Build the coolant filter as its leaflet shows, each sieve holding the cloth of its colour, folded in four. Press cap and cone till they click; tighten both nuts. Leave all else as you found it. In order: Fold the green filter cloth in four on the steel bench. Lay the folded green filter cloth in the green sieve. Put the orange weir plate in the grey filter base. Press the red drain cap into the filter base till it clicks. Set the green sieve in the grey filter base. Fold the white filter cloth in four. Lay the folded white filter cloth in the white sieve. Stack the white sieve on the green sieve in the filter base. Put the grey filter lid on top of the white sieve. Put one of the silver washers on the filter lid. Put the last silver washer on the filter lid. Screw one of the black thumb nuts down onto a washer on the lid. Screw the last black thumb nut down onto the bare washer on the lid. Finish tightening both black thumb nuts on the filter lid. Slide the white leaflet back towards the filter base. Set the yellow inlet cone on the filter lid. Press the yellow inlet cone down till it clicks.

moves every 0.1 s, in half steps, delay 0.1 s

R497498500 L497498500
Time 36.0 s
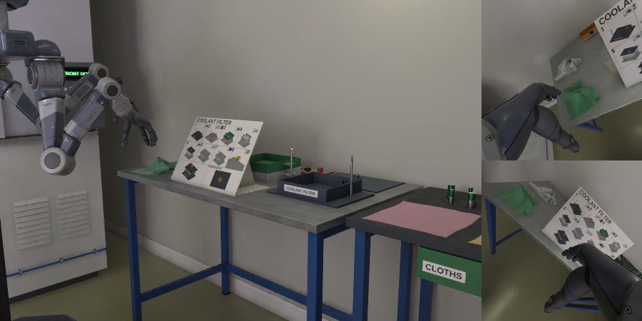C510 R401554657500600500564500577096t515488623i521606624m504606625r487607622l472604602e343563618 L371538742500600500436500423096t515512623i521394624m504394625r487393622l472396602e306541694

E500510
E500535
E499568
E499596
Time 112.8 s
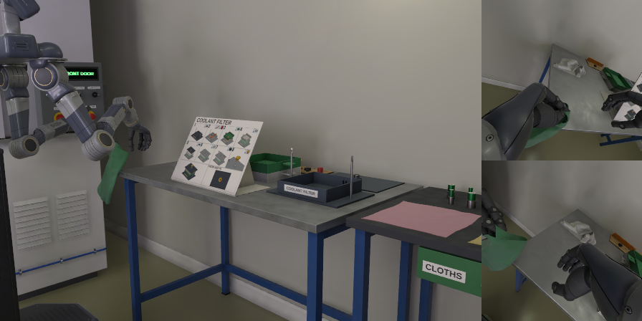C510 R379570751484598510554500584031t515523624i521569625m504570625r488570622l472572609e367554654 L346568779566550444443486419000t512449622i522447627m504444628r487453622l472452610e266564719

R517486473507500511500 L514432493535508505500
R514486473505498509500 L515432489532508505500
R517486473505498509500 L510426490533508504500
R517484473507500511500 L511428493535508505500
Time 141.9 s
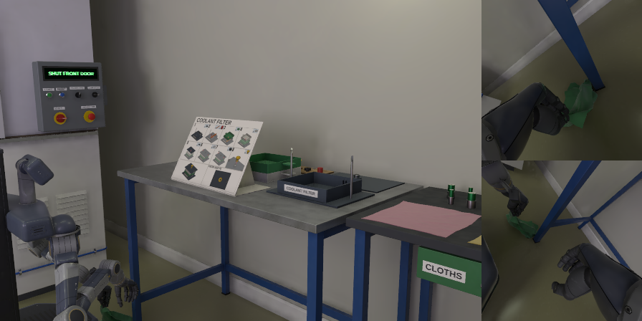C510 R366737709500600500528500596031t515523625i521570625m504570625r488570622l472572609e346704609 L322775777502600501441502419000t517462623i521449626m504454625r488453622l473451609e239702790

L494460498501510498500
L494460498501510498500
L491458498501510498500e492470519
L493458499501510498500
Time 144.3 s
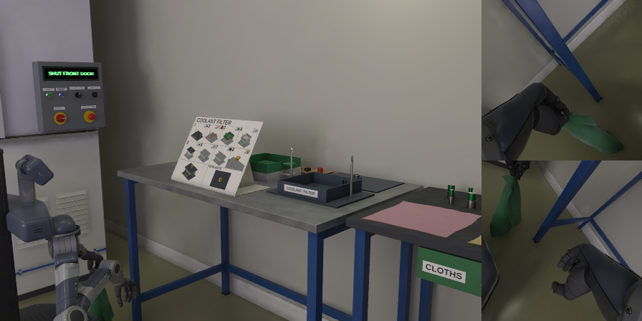C510 R366737709500600500528500596031t515523625i521570625m504569625r488570622l472572609e346705609 L316734775508600505417509444000t517461623i522449626m504454625r488453622l473451609e227671803

hold
hold
hold
hold
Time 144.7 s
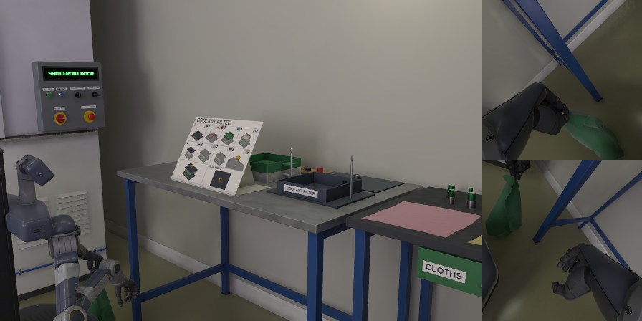C510 R366737709500600500528500596031t515523625i521570625m504570625r488570622l472572609e346705609 L316734775508600505417509444000t517461623i522449626m504454625r488453622l473451609e227671803

hold
hold
hold
hold
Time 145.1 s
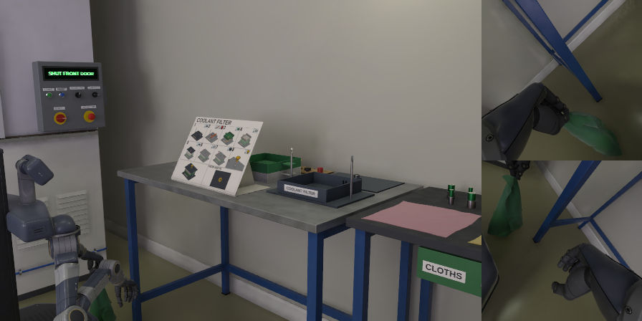C510 R366737709500600500528500596031t515523625i521570625m504570625r488570622l472572609e346705609 L316734775508600504417509444000t517461623i522449626m504454625r488453622l473451609e227671803

hold
hold
hold
hold
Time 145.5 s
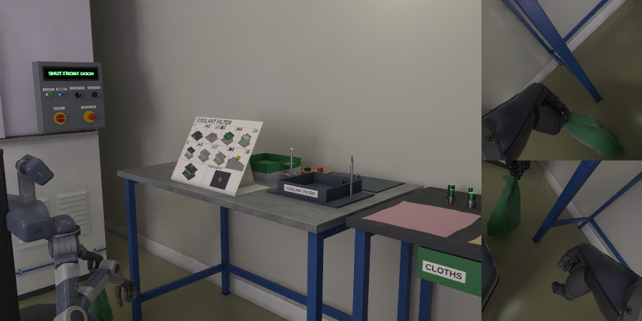C510 R366737709500600500528500596031t515523625i521570625m504570625r488570622l472572609e346705609 L316734775508600505417509444000t517461623i522449626m504454625r488453622l473451609e227671803

hold
hold
hold
hold
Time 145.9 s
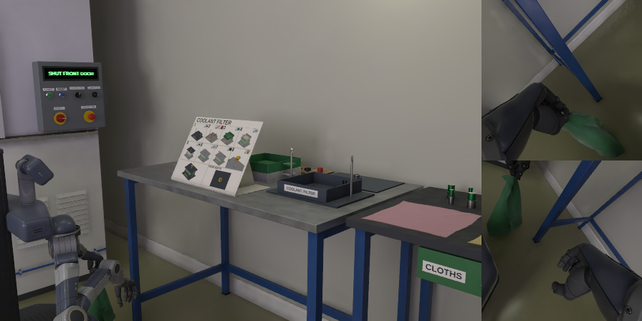C510 R366737709500600500528500596031t515523625i521570625m504570625r488570622l472572609e346705609 L316734775508600505417509444000t517461623i522449626m504454625r488453622l473451609e227671803

hold
hold
hold
Le483530483
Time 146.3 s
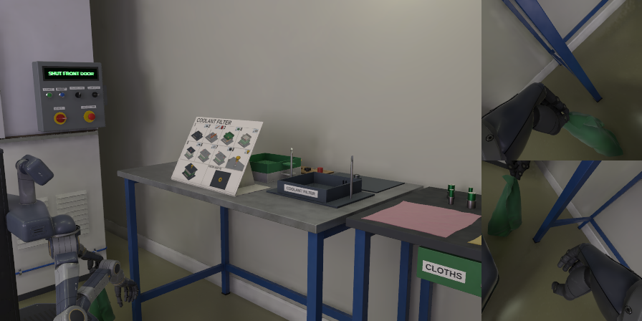C510 R366737709500600500528500596031t515523625i521570625m504570625r488570622l472572609e346705609 L316734775508600505417509444000t517461623i522449626m504454625r488453622l473451609e227671803

Le464562462
Le460576448
Le466578441
Le473576436
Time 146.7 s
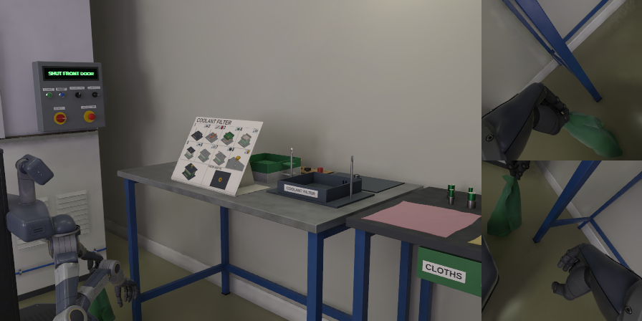C510 R366737709500600500528500596031t515523625i521570625m504570625r488570622l472572609e346704609 L316734775508600504417509444000t517461623i522449626m504454625r488453622l473451609e221682796

Le478572433
Le485570428
Le490566424
Le497562422
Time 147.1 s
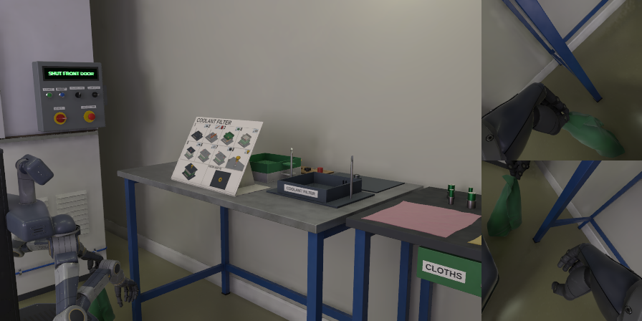C510 R366737709500600500528500596031t515523625i521570625m504570625r488570622l472572609e346704609 L316734775508600505417509444000t517461623i522449626m504454625r488453622l473451609e216698781

Le504558420
Le509552420
Le514546421
Le517540423
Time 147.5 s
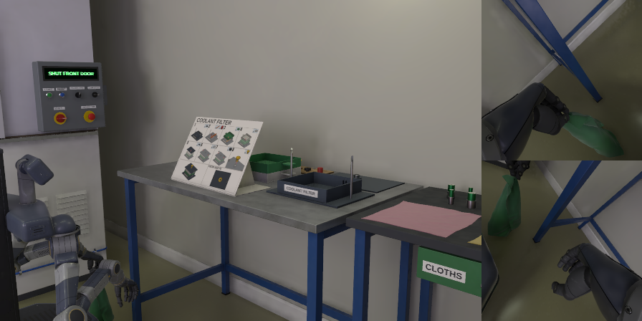C510 R366737709500600500528500596031t515523625i521570625m504570625r488570622l472572609e346704609 L316734775508600505417509444000t517461623i522449626m504454625r488453622l473451609e216711763

Le518530434
hold
hold
hold
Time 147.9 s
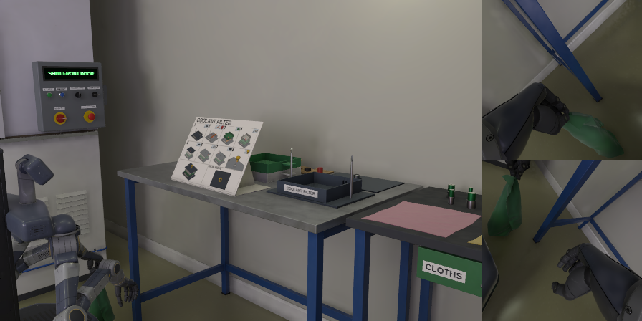C510 R366737709500600500528500596031t515523625i521570625m504570625r488570622l472572609e346704609 L316734775508600505417509444000t517461623i522449626m504454625r488453622l473451609e219717751

hold
L500498500
R500496500 L500494500
R500488500e502492501 L498488499e501492496
